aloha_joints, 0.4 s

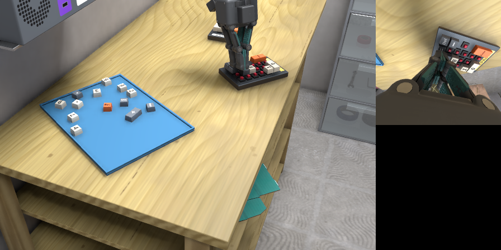R joints 148 55 6 96 -45 -67 -127, 648 -559 60, -16 20 -97, -76 -65 -1, 0. Torso joints 546. Camera 555 317 539, 19 -77 -61, -97 -25 1
[2.581, 0.954, 0.101, 1.674, -0.790, -1.177, -2.220, 0.00, 0.546]

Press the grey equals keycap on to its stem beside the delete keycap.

[2.568, 0.955, 0.103, 1.674, -0.791, -1.166, -2.220, 0.00, 0.546]
